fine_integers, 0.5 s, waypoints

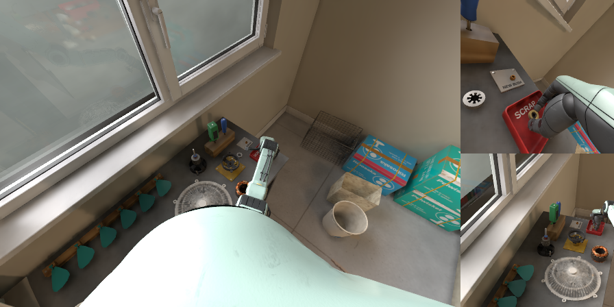R 691 -276 24, 2 -1 -100, 93 -37 2, 8, tips 20 37 149, 21 76 150, 9 52 81, -13 50 72. Base. Head -8 56. Camera 101 -9 935, 56 -7 -83, -13 -99 0
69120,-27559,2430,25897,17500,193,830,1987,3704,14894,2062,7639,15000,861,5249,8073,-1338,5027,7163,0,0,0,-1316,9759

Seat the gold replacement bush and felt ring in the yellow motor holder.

69280,-27409,5479,25861,17636,102,0,1963,4140,14777,2086,7169,14875,761,5251,8206,-1336,4985,7306,-2,0,-1,-1339,9767
